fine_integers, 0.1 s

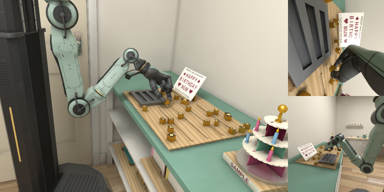R 530 49 59, 42 -61 -68, 77 63 -9, 8, tips 20 37 148, 21 74 150, 8 54 76, -13 51 68. Base. Camera 465 -904 452, -4 93 -38, 100 7 6
53042,4896,5923,9761,21700,-5440,760,1964,3726,14849,2093,7415,14984,834,5376,7576,-1343,5140,6765,0,0,0

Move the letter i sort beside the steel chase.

52997,4754,4620,9762,21678,-5524,0,2050,4659,14620,2181,6576,14715,828,5395,7627,-1338,5058,6811,1,0,2
